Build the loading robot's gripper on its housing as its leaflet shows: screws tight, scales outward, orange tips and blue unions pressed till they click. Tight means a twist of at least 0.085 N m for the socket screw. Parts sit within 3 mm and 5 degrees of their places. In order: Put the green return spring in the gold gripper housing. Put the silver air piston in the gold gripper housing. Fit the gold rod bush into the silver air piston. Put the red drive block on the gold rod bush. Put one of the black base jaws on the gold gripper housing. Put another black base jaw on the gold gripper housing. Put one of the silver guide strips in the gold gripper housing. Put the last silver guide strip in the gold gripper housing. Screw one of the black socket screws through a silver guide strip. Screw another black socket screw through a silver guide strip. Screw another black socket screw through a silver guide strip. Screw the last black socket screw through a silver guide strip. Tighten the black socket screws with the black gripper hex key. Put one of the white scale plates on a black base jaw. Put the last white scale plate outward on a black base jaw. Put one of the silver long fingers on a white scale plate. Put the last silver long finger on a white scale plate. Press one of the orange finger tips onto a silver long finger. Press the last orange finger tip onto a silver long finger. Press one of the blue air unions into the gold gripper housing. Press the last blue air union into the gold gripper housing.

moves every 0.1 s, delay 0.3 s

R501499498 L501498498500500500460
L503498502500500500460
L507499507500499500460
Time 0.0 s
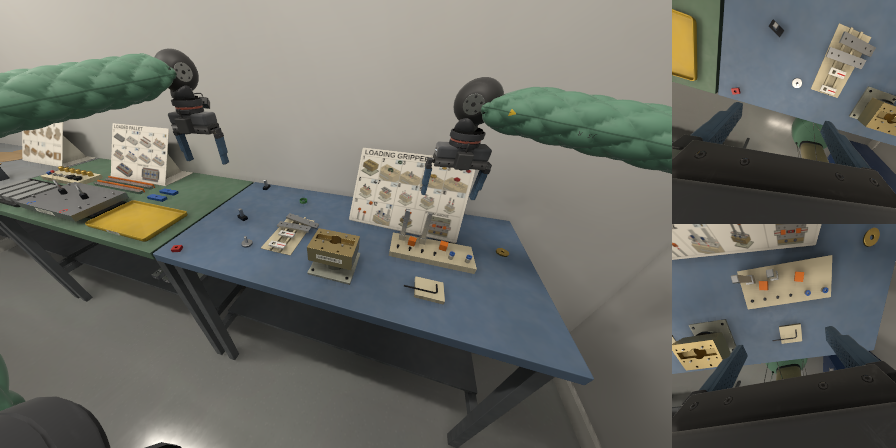C535 R575570382500600500597500477110e667531297 L407558413500600500597500477110e330522314

L514505516500499500460
L521514526500498500460
L526522532500497500460e529488535
L528526535501496500461e533489538
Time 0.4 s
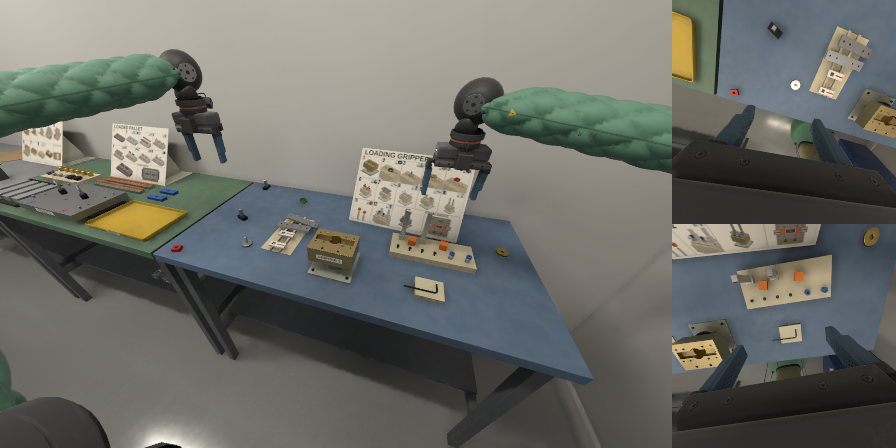C535 R575570382500600500597500477110e667531297 L409559416500600500598500478067e332521316

L529528536501496500500e535493539
R500498498 L528528535501496500500e537497540
L528529535501495500500e538500539
L528529535501495500500e540503539
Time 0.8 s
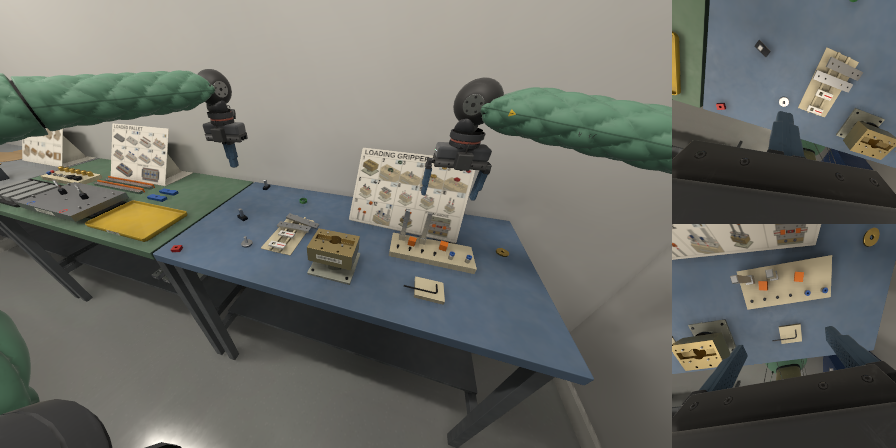C535 R575571382500600500597500477110e667531297 L420570431500600499598500483000e342517328

L528531535501495500500e542507540
L527530534501495500500e542511538
L527531535501495500500e545513538
L527531535501495500500e547515536
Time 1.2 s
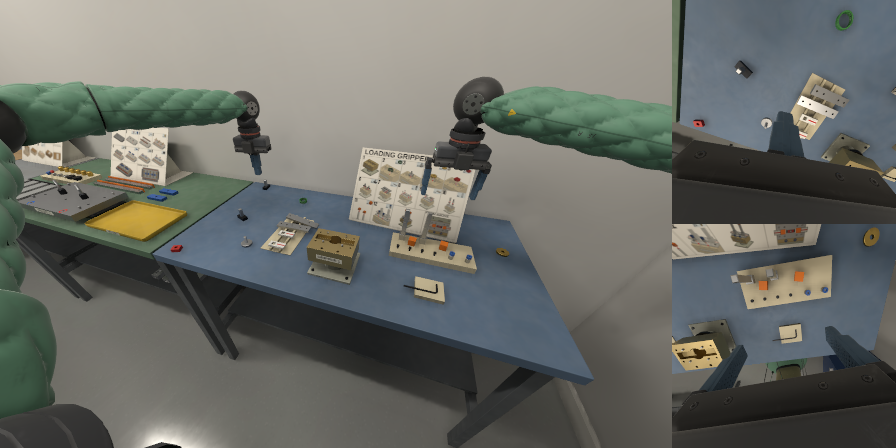C535 R574570382500600500597500477110e667531297 L432583447500600499599500489000e356516342

L527531534501495500500e548519535
L528533534501495500500e551524535
L527533534502495500500e552526533
L526533533502496500500e553530531
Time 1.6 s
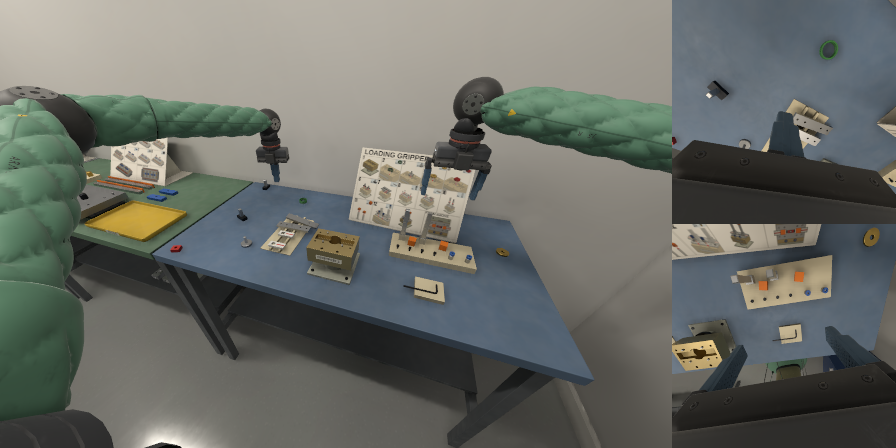C535 R574570382500600500597500477110e667531297 L444598463500600499600500497000e373520356

L525532532501496500500e555533528
L523532529501497500500e556534526
L518527522501498500500
L511518512501498500500
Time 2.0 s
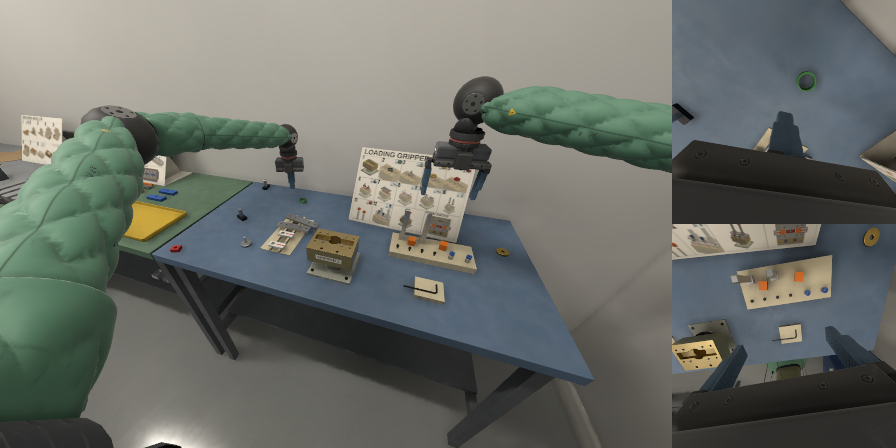C535 R574570382500600500597500477110e666531296 L455614478500600499600500504000e391529368

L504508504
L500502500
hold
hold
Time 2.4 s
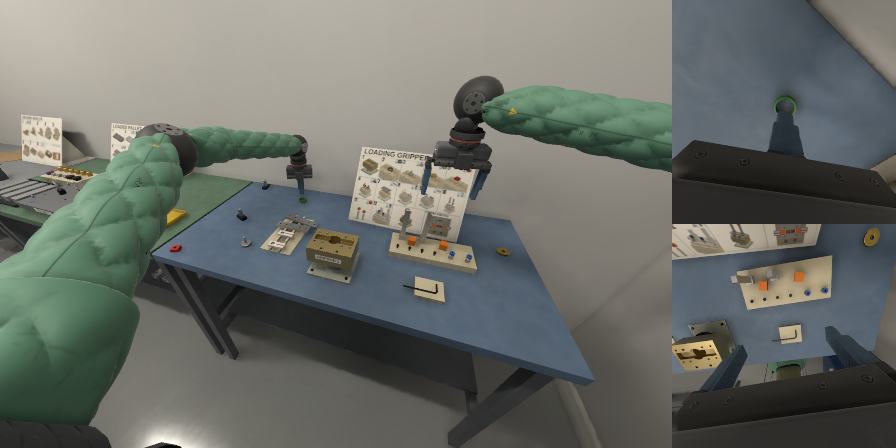C535 R574570381500600500597500477110e666530296 L462625486500600499600500507000e406538374

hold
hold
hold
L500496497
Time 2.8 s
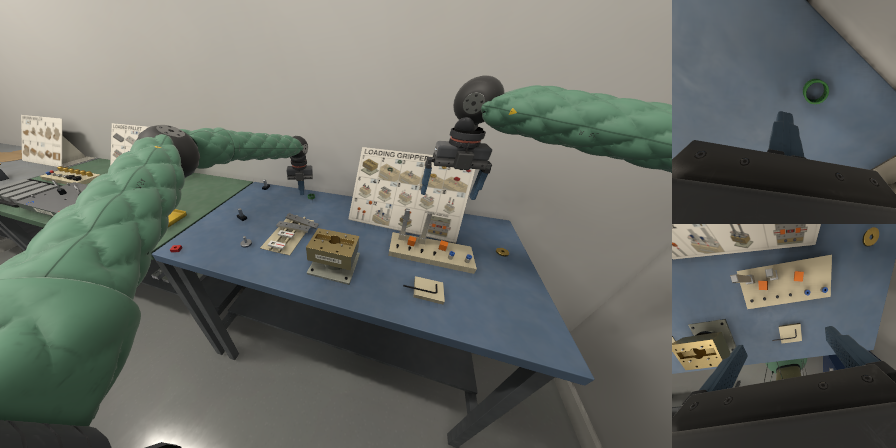C535 R574570381500600500597500477110e667530296 L462625487500600500600500507000e407539375

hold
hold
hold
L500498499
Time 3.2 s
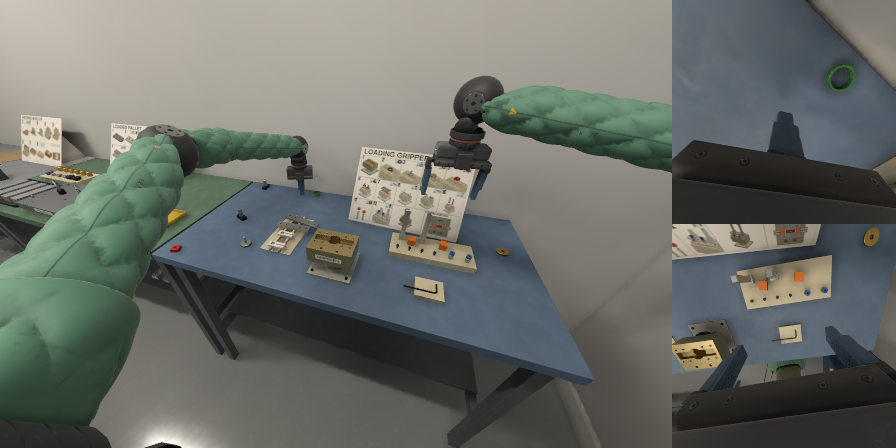C535 R574570381500600500597500477110e666530296 L462625486500600500600500507000e406538374

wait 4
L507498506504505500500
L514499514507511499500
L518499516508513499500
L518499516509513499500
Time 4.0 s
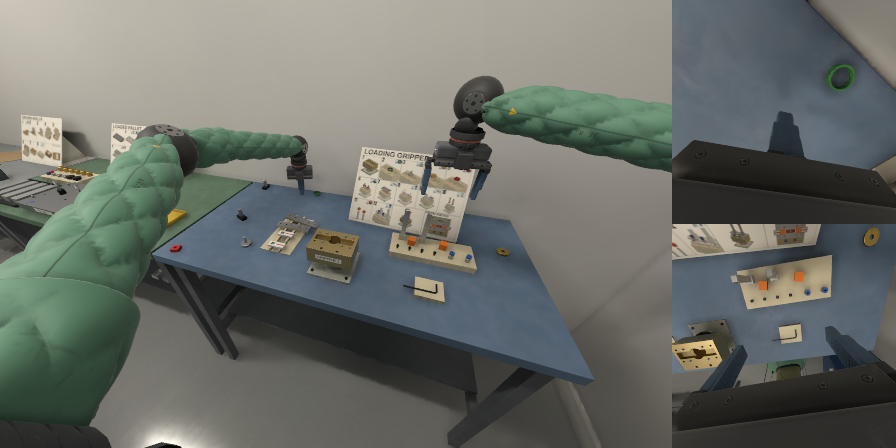C535 R574570381500600500597500477110e666530296 L462625486500600500600500507000e406538374

L517499516509512499500e525514508
L517499516508512499500e527515507
L517498516508513499500e527517507
L516499515508512499500
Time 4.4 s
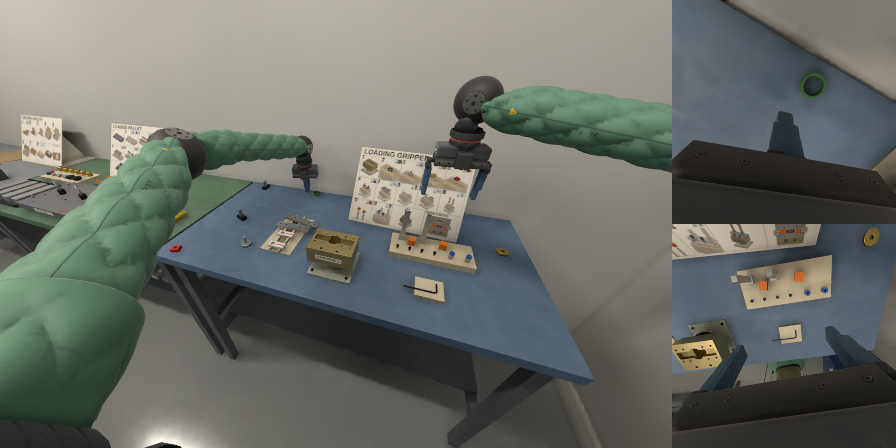C535 R574570382500600500597500477110e666530296 L468625493502600510600499492000e410541376

L510498508505507499500
hold
L499498499501500500500
hold
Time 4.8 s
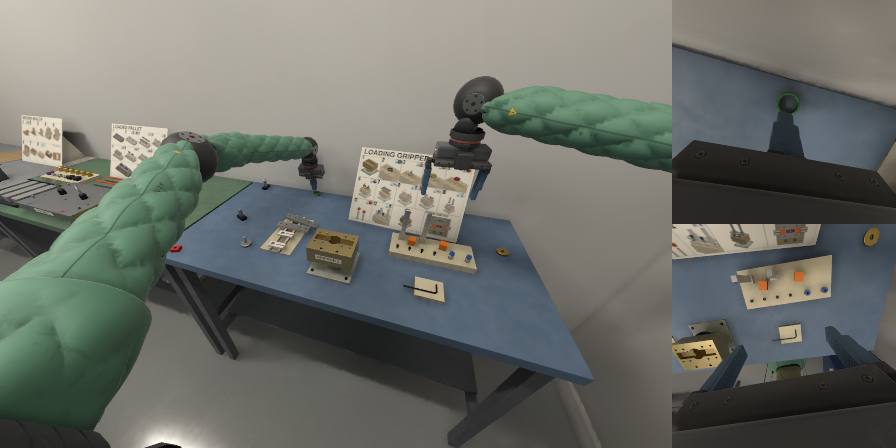C535 R574570381500600500597500477110e666530296 L476625501507597522595500470000e416543377

L499498498
hold
hold
hold
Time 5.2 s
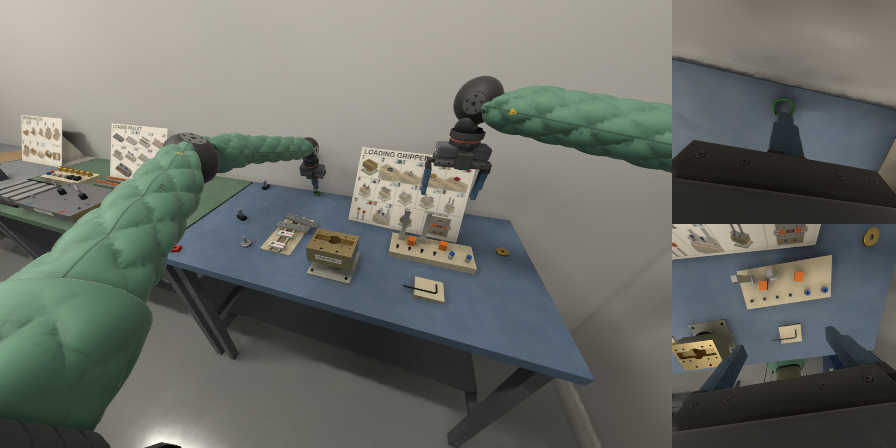C535 R574570381500600500597500477110e666530296 L477625502508597524595500468000e416543377

L500506500
L500513502
L501515502
L502512502
L501509501
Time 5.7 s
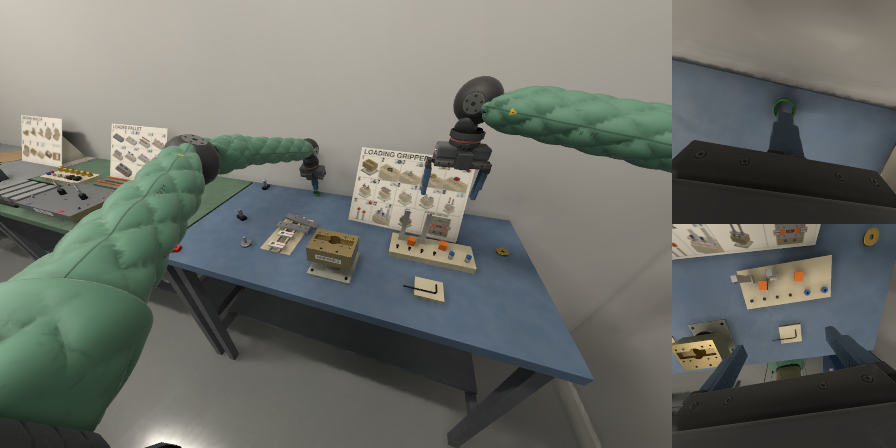C535 R574570381500600500597500477110e666530296 L477628503508597523595500468000e416544377

L500504499
hold
L500498499
hold
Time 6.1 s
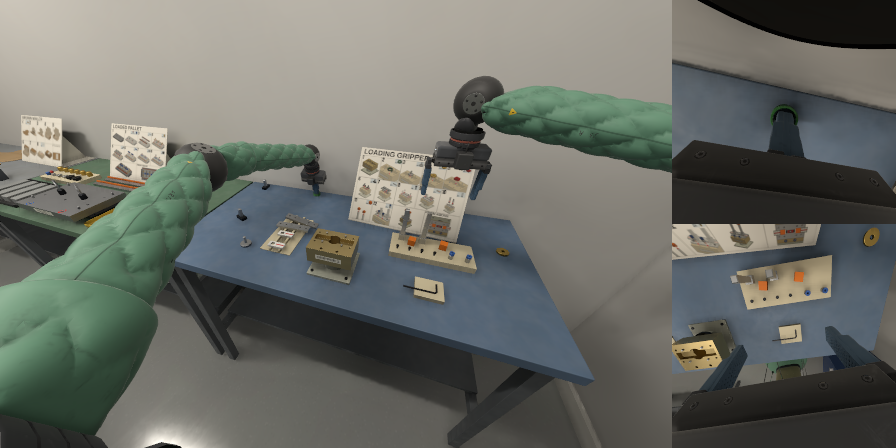C535 R574570381500600500597500477110e666530296 L477633504508597523595500468000e419549378

hold
L497498493497500501500
L495498486493500502500e519508503
L494498481490500503500
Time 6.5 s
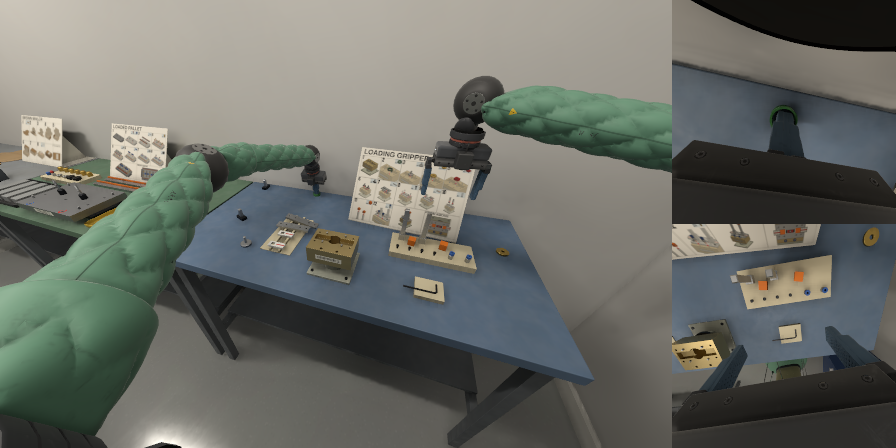C535 R574570381500600500597500477110e666530296 L478634504508597523595500468000e419550378

L494497478489500504500
L493498478489500504500
L493499480489500504500
hold
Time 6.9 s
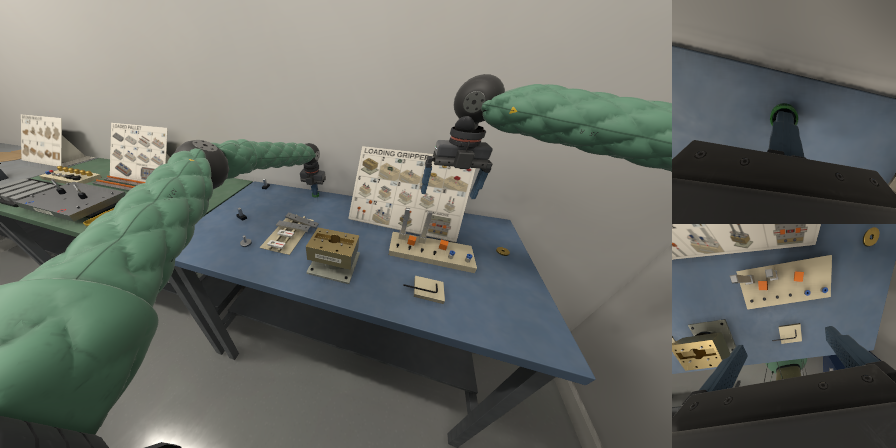C535 R574570381500600500597500477110e666530296 L476633499505599514595500468000e420547378

hold
hold
L500498499
hold
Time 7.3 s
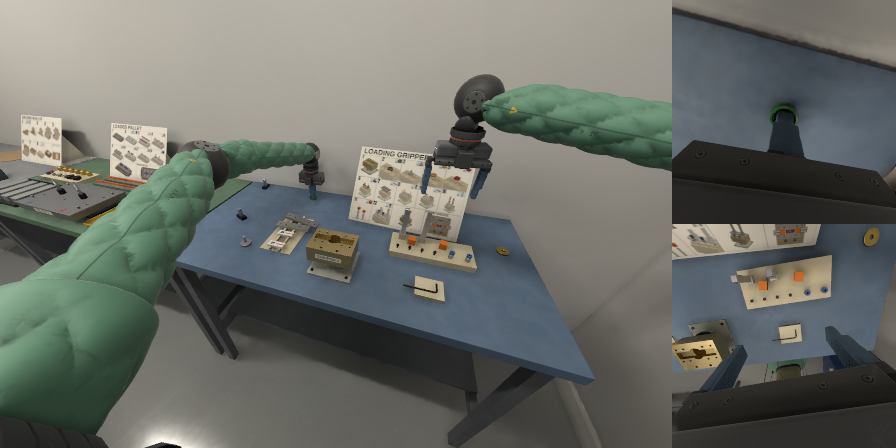C535 R574570381500600500597500477110e666530296 L474633492500600501595500468000e421548378

hold
L499498499500500500510
hold
L500498499
hold
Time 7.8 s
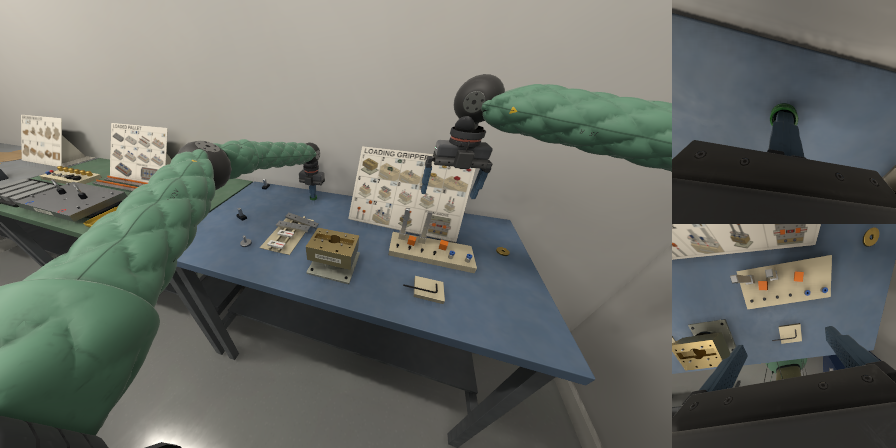C535 R574570381500600500597500477110e666530296 L474633492500600501595500468000e421548378

hold
hold
hold
L499492498
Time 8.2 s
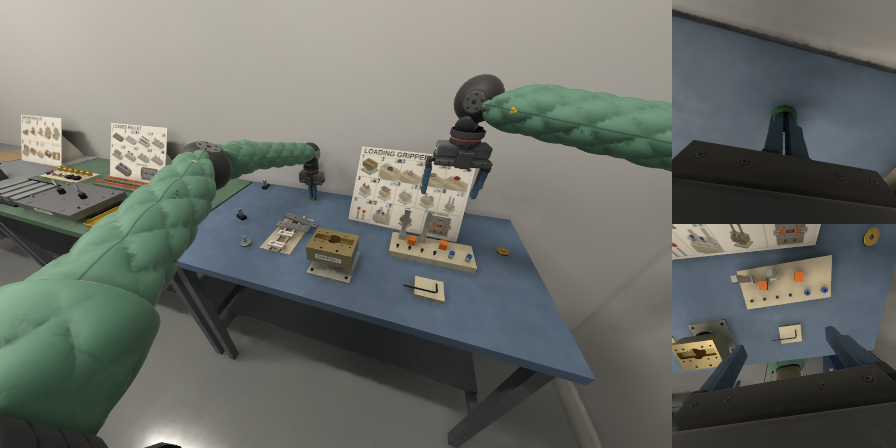C535 R574570381500600500597500477110e666530296 L474633493500600500595500468005e421548379

L500484496
L503477484e500489500
L507474468
L509474458
L510478452
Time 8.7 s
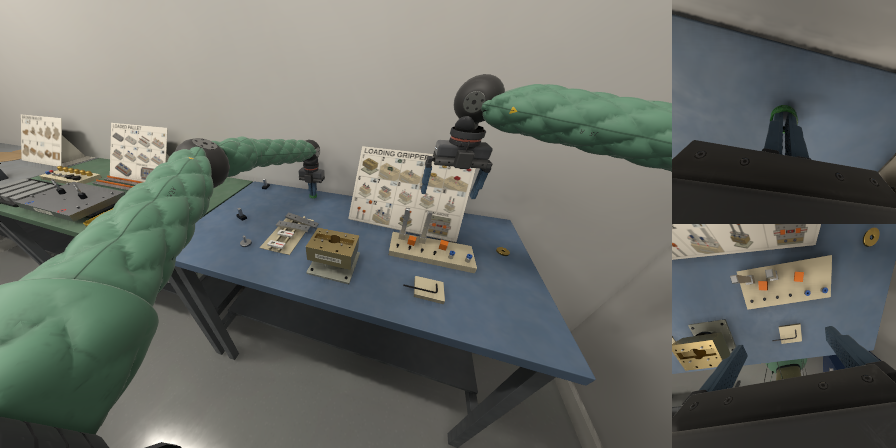C535 R574570381500600500597500477110e666530296 L474630491500600501595500468006e420547378

L511479450e480483492
L512481449e483483492
L512482450e485486492
L512482448e487487493
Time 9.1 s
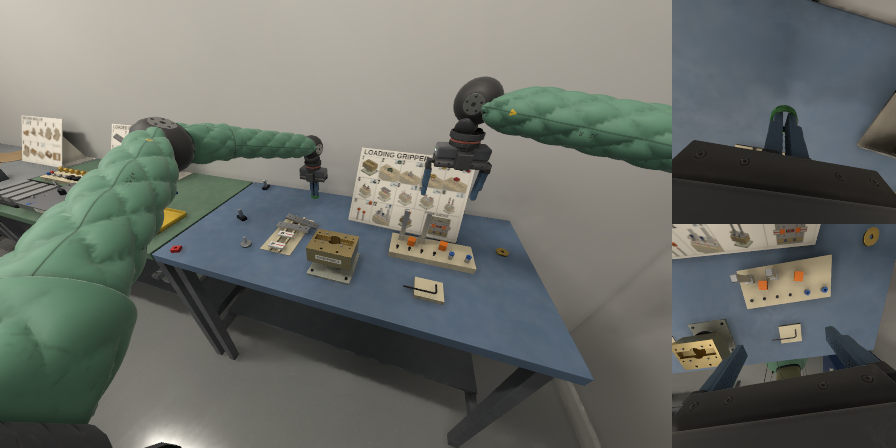C535 R574570381500600500597500477110e667530296 L478620473500600501595500468006e405535374

L512483447e488489493
L512483448e490489493
L512484447e492490494
L512485448e493491494
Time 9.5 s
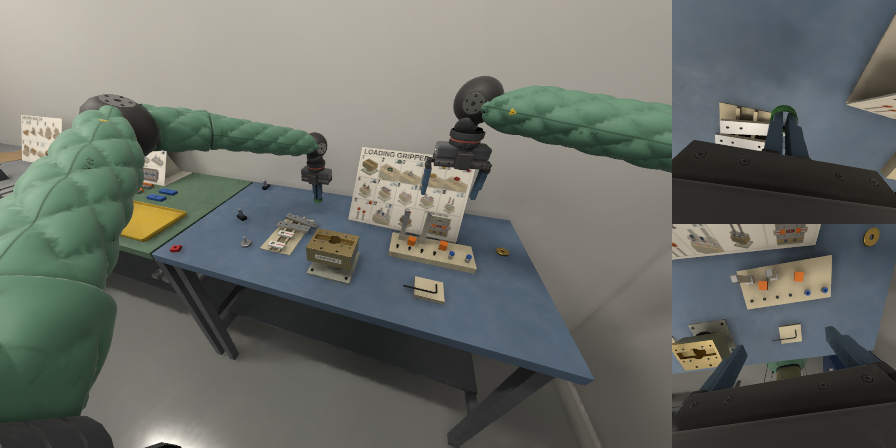C535 R574570382500600500597500477110e666531296 L484613451500600501595500468006e394524368

L513485447e495492495
L513486447e496492495
L512488448e498492496
L513488447e500492497
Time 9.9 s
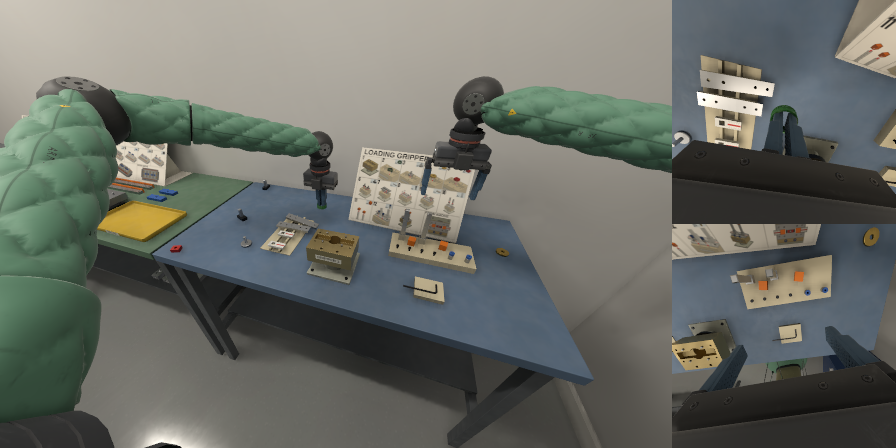C535 R574570382500600500597500477110e666530297 L489606428500600501595500468006e386517362

L513489445e501493498
L513492446e503494499
L512497449e505496501
L510501457e507498503
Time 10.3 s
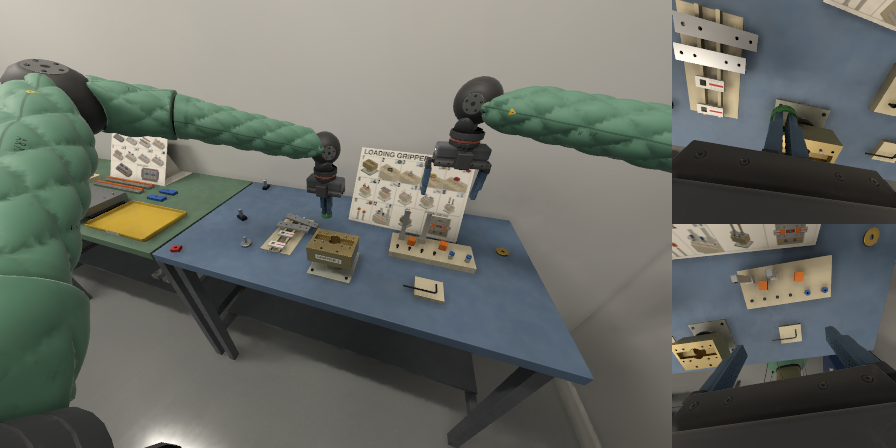C535 R574570382500600500597500477110e666531297 L494601406500600501595500468006e382511358

L507506471
L503509486
L501506495
L500502498
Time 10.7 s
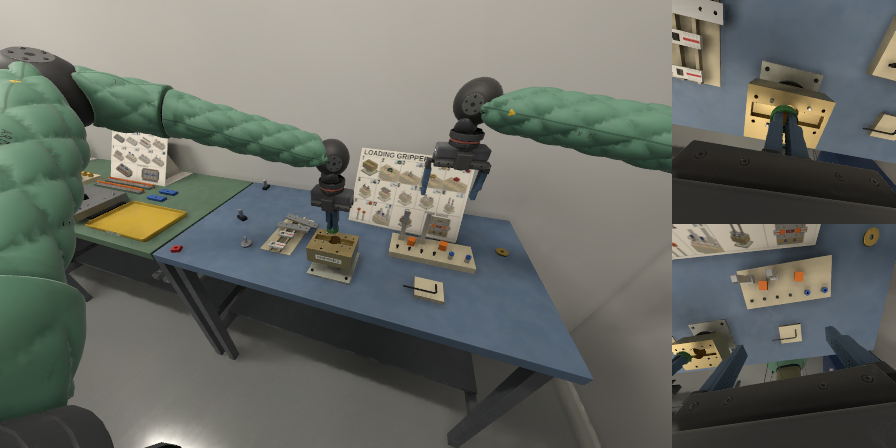C535 R574570382500600500597500477110e666531297 L499601387500600501595500468006e381507357

hold
hold
hold
hold
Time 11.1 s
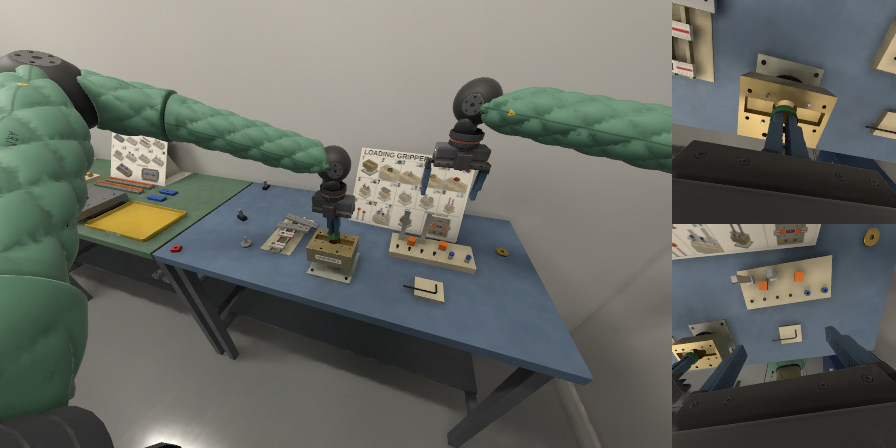C535 R574571382500600500597500477110e666531297 L499604384500600501595500468006e382508357

hold
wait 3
L500503498500499500500
L501507498
L500507499
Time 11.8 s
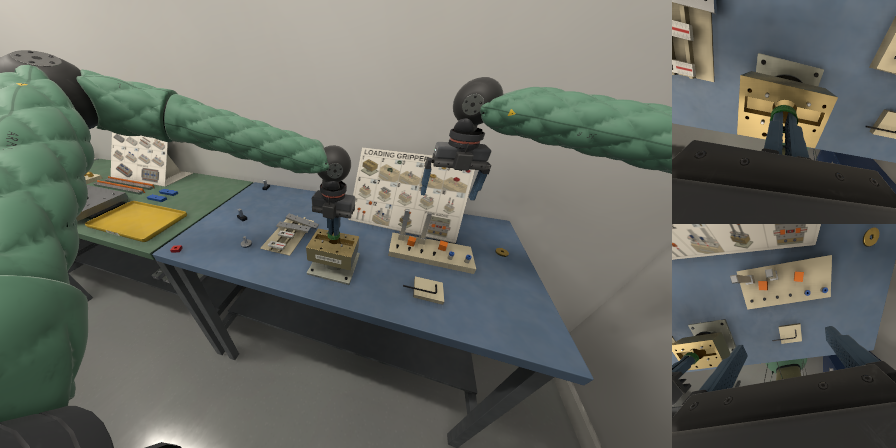C535 R574571382500600500597500477110e666531297 L499604384500600501595500468006e382508357

L500504499
L500504499
L500504499
L500502499
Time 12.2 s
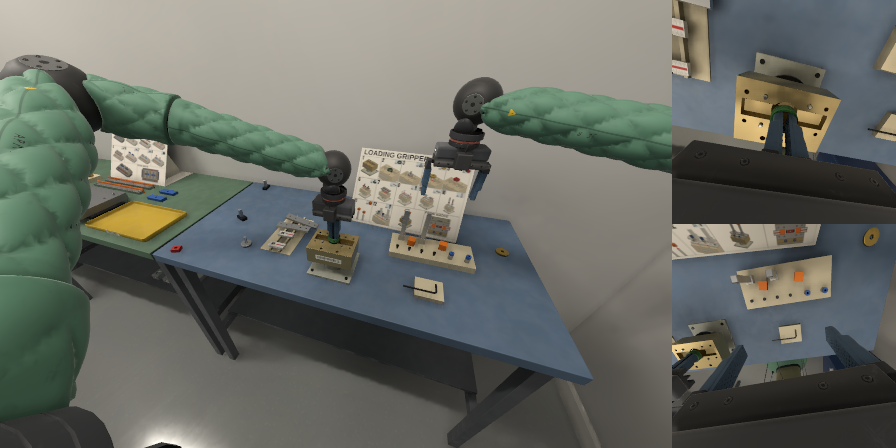C535 R574571382500600500597500477110e666531297 L500607384500600500595500469006e383510358

hold
hold
hold
L499507499
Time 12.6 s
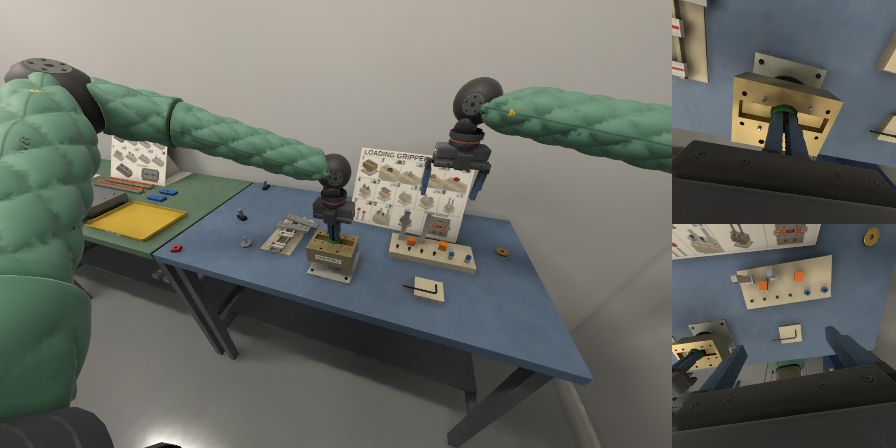C535 R574571382500600500597500477110e666531297 L500609384500600500595500469006e383511359

L499515499
L500517499e510510508
L500515499500500500500e509508507
L500512499e508510507
L499508499e507509506
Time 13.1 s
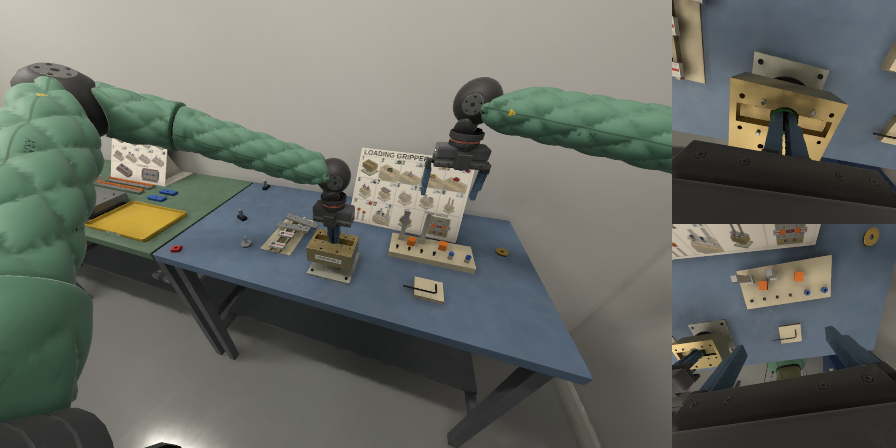C535 R574571382500600500597500477110e666531297 L500613384500600500595500469006e383513360

L499504498
hold
hold
hold
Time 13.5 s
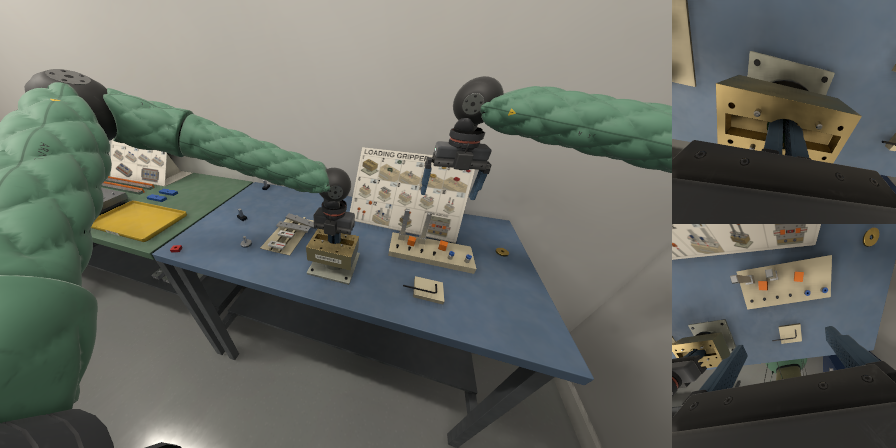C535 R574570382500600500597500477110e666531297 L500618384500600500595500469006e385514361

L500498500500500500495
hold
L500499499
hold
hold
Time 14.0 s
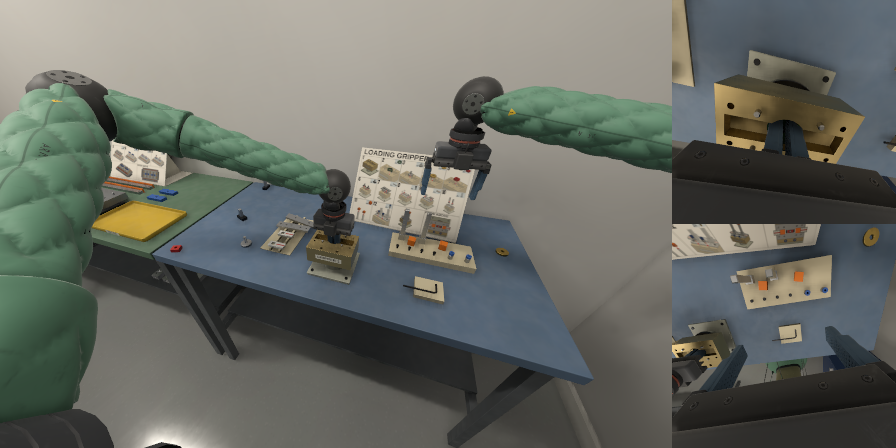C535 R574570382500600500597500477110e666531297 L500619384500600500595500469000e385515361

hold
L500491499
L500482499
L499468499e500490496
L495460499e495486492
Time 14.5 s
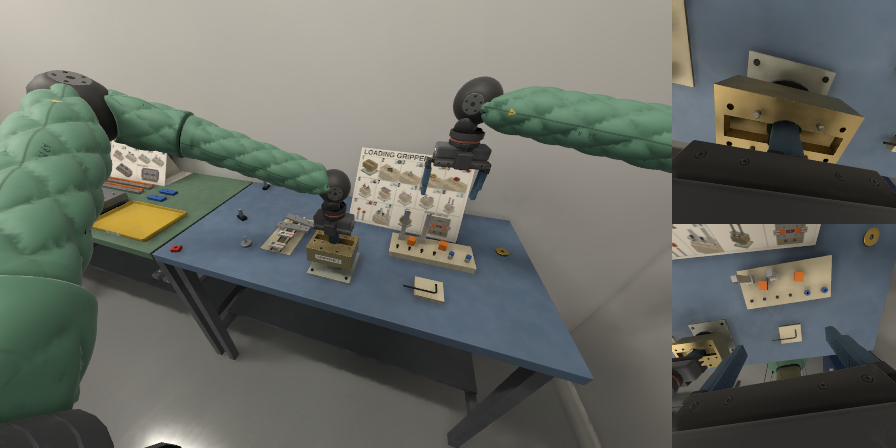C535 R574570382500600500597500477110e666531297 L500619384500600500595500469000e385515361

L478468505500498500500e481494487
L458484512500495500500e468505483
L448497516500493500500e462512481
L446502516500493500500e464515481
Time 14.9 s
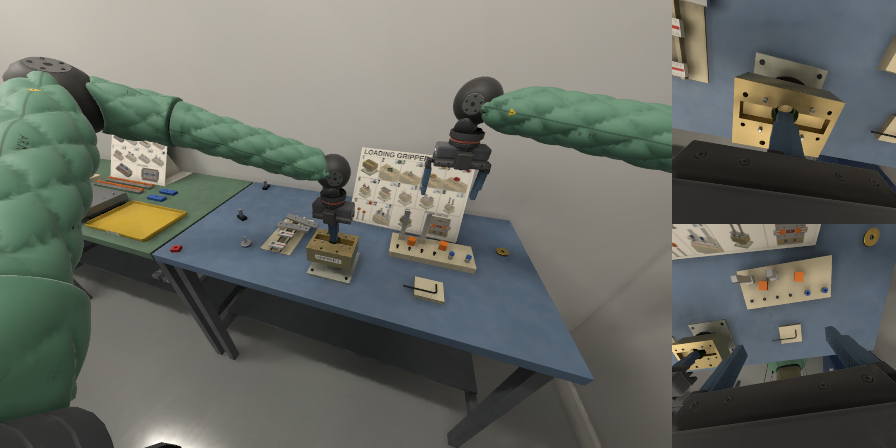C535 R574570382500600500597500477110e666531297 L499609384500600500595500469000e382509358

L447505515500493500500e465519481
L448506515500492501500e463531482
L449507515500492501500
L448508515500492500500
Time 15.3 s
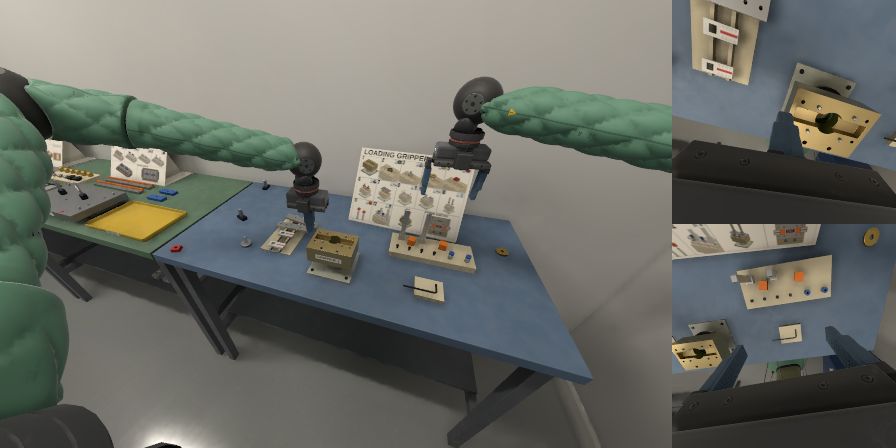C535 R574570382500600500597500477110e667531297 L479604391500600500598500478000e364512348

L448508515500491500500
L449509515500492501500
L450510515500492501500e479525483
L451512514500493501500e482522484
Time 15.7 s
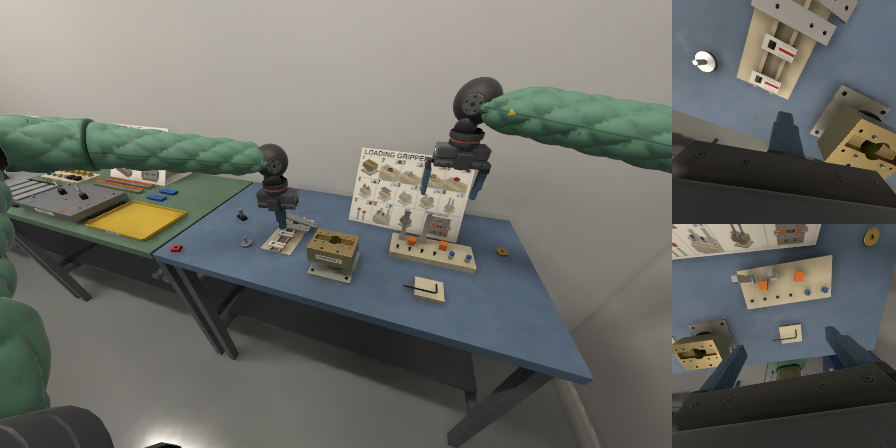C535 R574570382500600500597500477110e667531297 L459607397500600500599500488000e347524337

L453514513501494501500
L459513512501495500500
L473512508500496500500
L486509504
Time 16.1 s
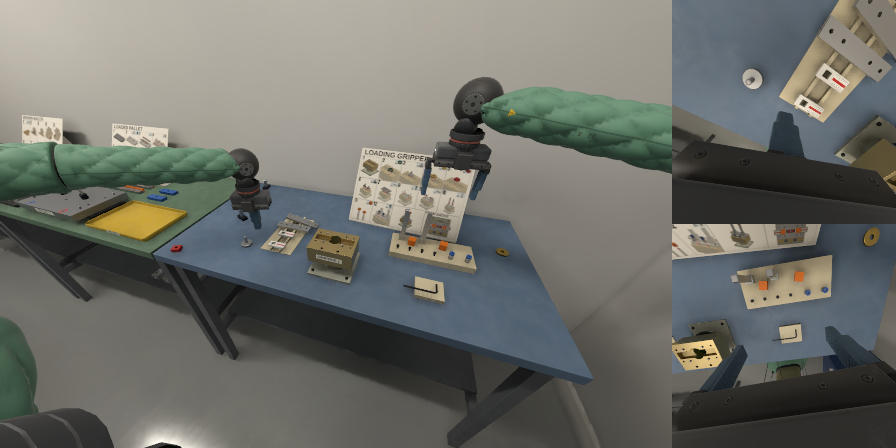C535 R575570382500600500597500477110e667531297 L433613405500600499600500502000e336534327

L494504502
hold
hold
L501498498
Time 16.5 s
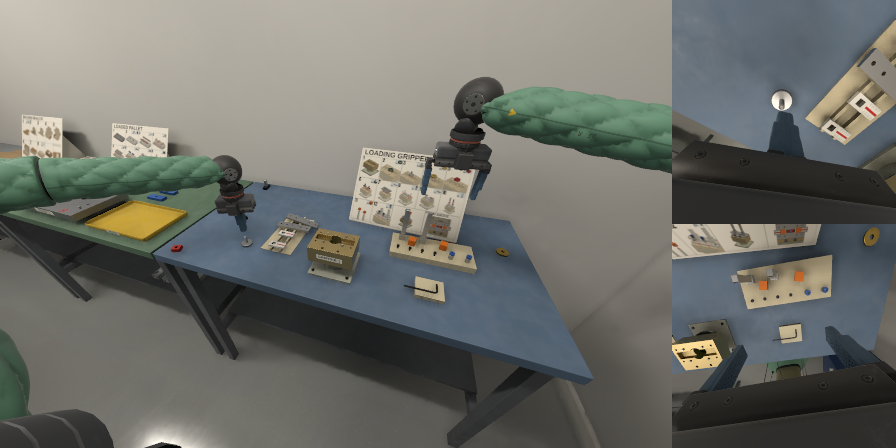C535 R575570382500600500597500477110e667531297 L420619409500600499600500508000e332539322

hold
hold
L502498498
hold
hold
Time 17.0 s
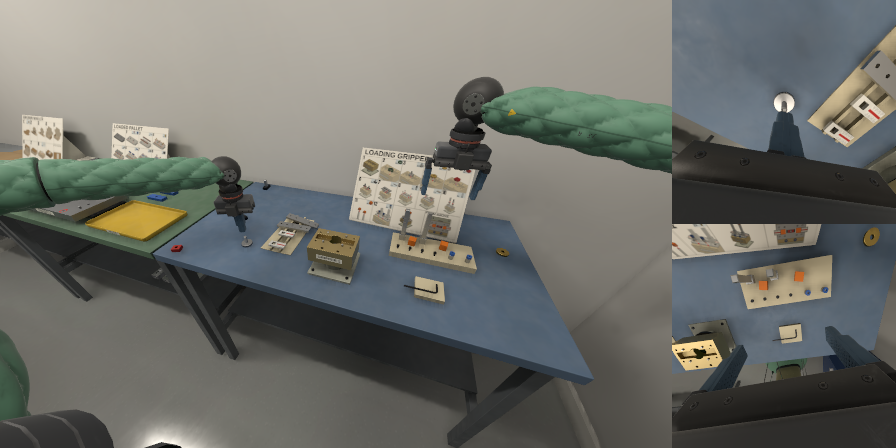C535 R575570382500600500597500477110e667531297 L419619410500600500600500508000e331539321

L501498499
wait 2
L500502499500500500526
L500506499
L500508498
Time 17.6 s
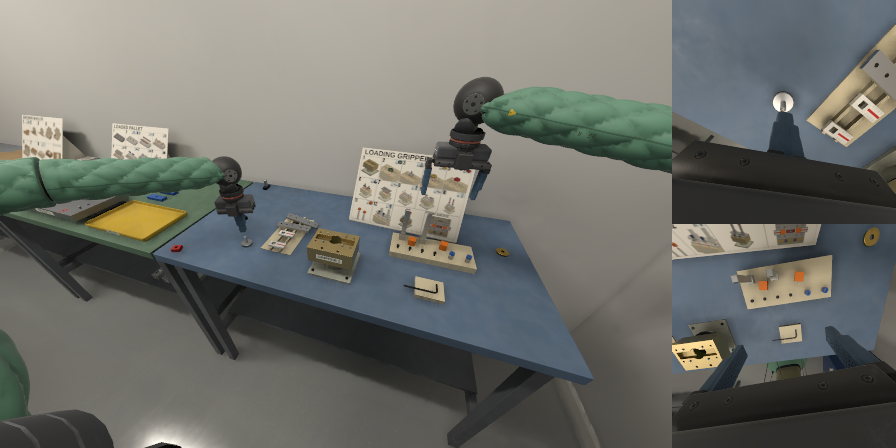C535 R575570382500600500597500477110e667531297 L420619410500600500600500508000e331539321

L500509498
L500514499e506500509
L500519499e507499510
L500514499e507502510
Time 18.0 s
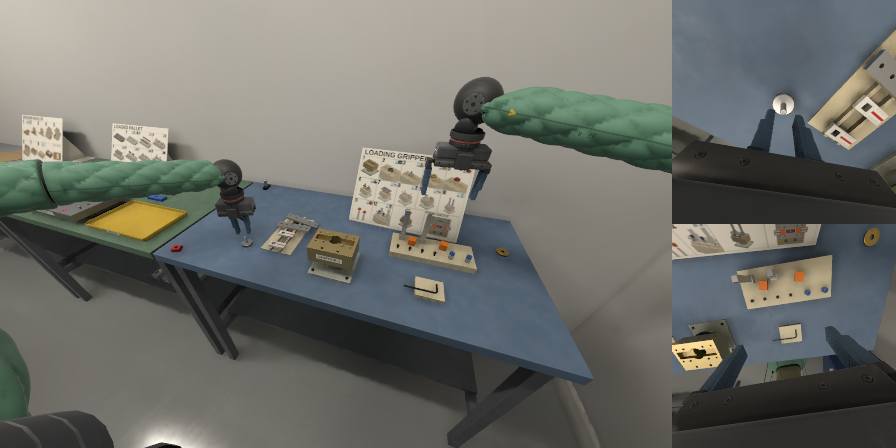C535 R575570382500600500597500477110e667531297 L419622409500600499600500508026e331540322

L501505499
hold
hold
hold
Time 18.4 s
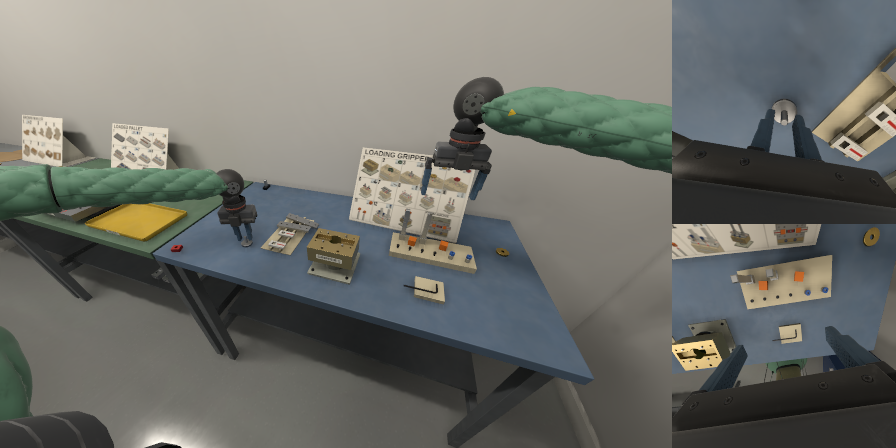C535 R575570382500600500597500477110e667531297 L419629410500600500600500508026e332541323

hold
L501499499501500500474
hold
hold
hold
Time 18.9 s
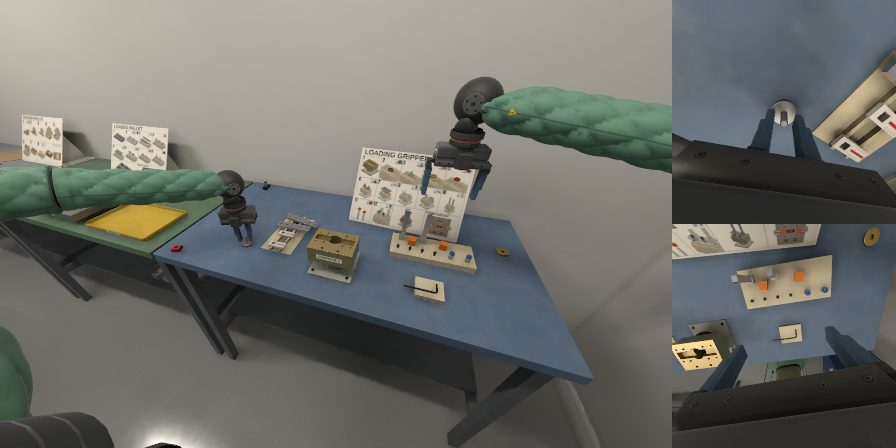C535 R575570382500600500597500477110e667531297 L419630409500600500600500508026e332541323

hold
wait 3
L500491499
L502483498
L514475494500501501500
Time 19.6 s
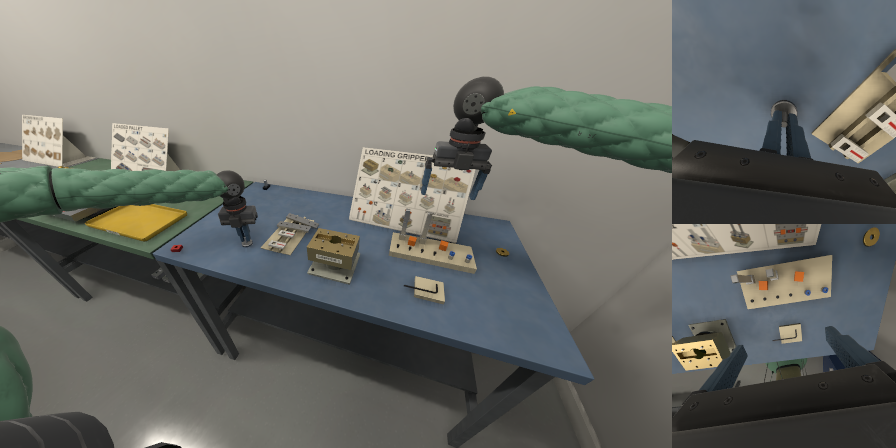C535 R575570382500600500597500477110e667531297 L419630409500600500600500508008e332541323

L528469490500503501500
L539468488500505500500e517484520
L544471486500506500500e521480523
L546473485499506500500
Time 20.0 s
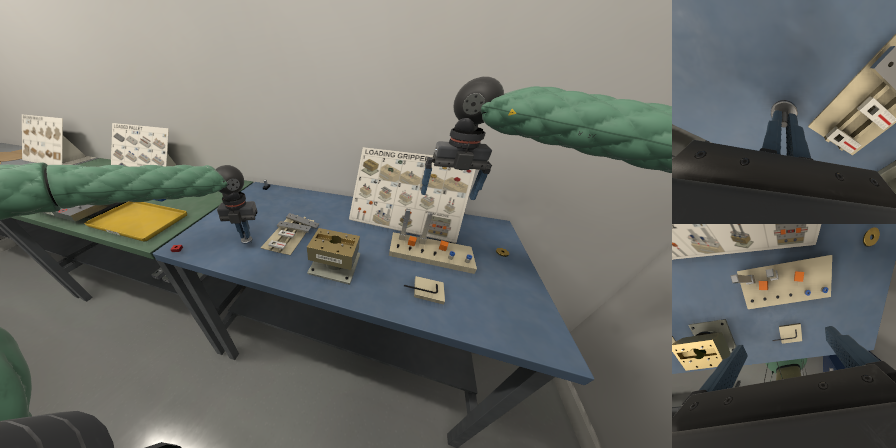C535 R575570382500600500597500477110e667531297 L422624409500600501600500507008e332540323

L547474485499507500500
L548475484500508500500e526483526
L548477484500507499500e530482527
L549478484500507499500e532482527
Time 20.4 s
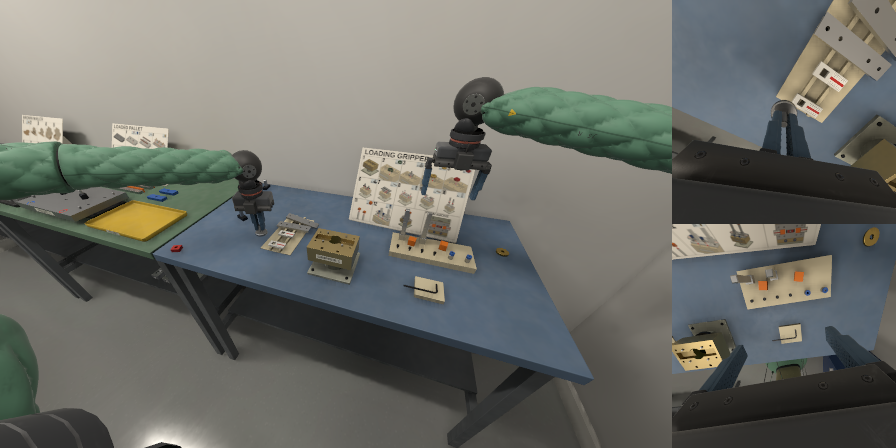C535 R575570382500600500597500477110e667531297 L440612403499600500600501499008e339532330

L550479483500508500500e535483528
L550480483500508500500e537484528
L551482484500507500500e539485528
L550486484500507500500e542487528
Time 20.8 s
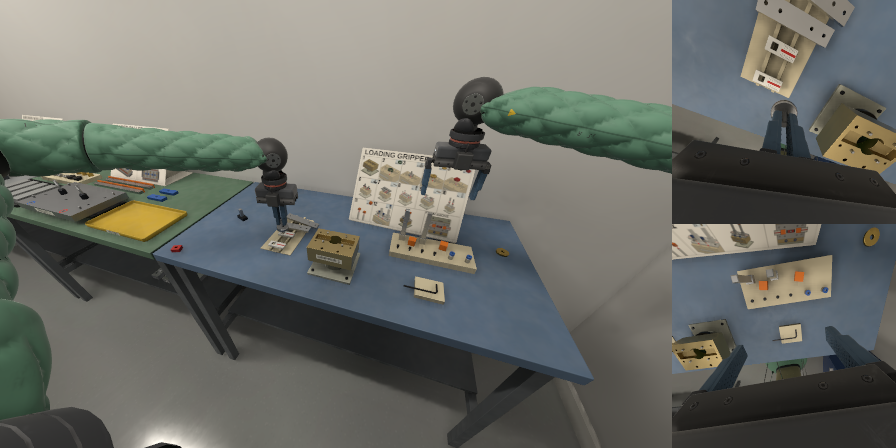C535 R574570382500600500597500477110e667531297 L461602396500600500599500487008e350524340

L551490483500506499500e543488527
L547499484500505499500e543494526
L540508486500505500500e539500524
L525513491e527506518
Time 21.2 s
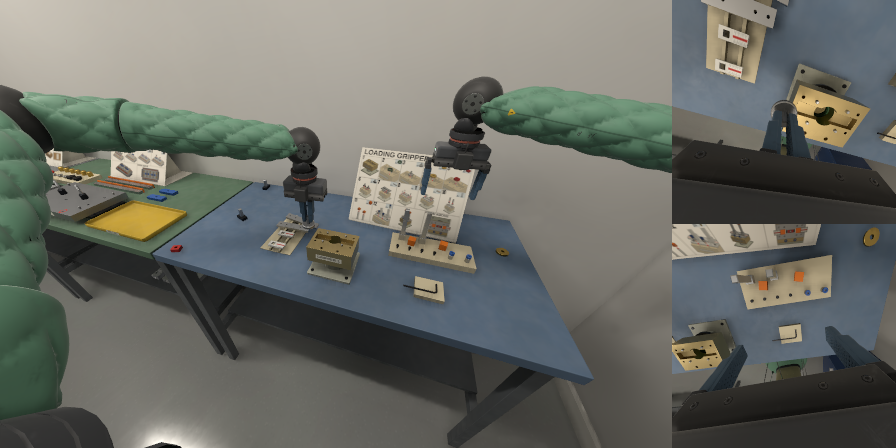C535 R574570382500600500597500477110e666531297 L483595389499600500597501476008e365517350

L509512497500501499500e512508510
L500508498
hold
hold
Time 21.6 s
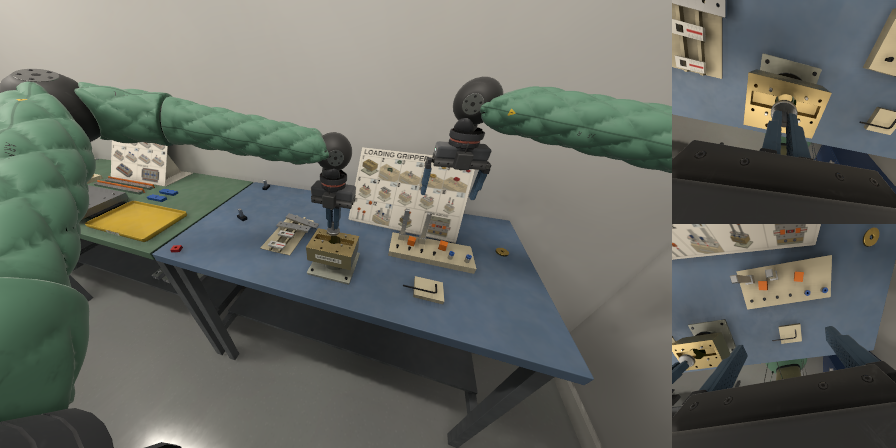C535 R574570382500600500597500477110e666531297 L500598384499600500595501470008e379514358

hold
hold
hold
L499499500
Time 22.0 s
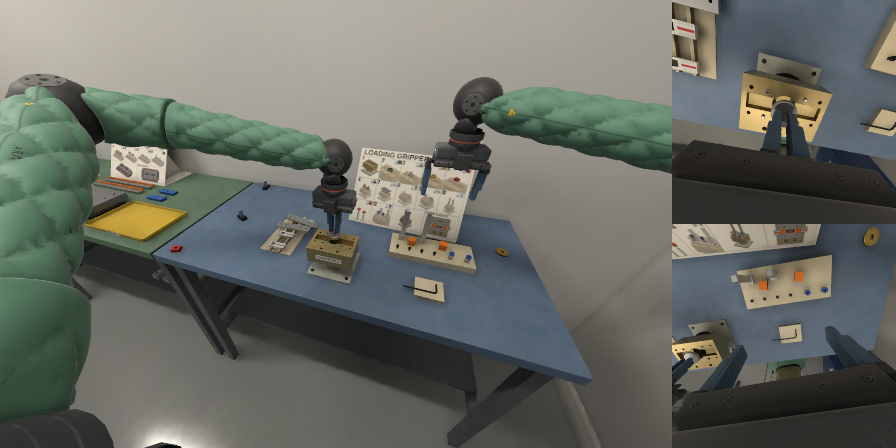C535 R574571382500600500597500477110e667531297 L500600384500600500595500469008e379516359

hold
L499499499
hold
hold
